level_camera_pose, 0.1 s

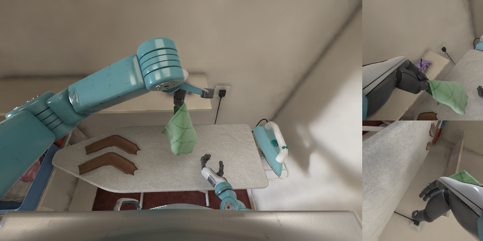R 151 702 276, 37 38 85, -91 -3 41, 41, tips 15 19 124, 21 75 126, 4 75 126. L -5 361 331, 0 100 0, -13 0 -99, 0, tips 17 -42 124, 22 -50 125, 5 -42 123. Base. Head 0 54. Camera 1698, 0 81 58, 100 0 0
R538675319537538585409497541041t500500500i500500500m500500500 L499590333500600500487500401000t500500500i500500500m500500500 B500500500 E500500

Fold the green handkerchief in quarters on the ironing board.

R533678320536529589407499538042 L499590333500600500490500401000t502471485i497523488m500505497
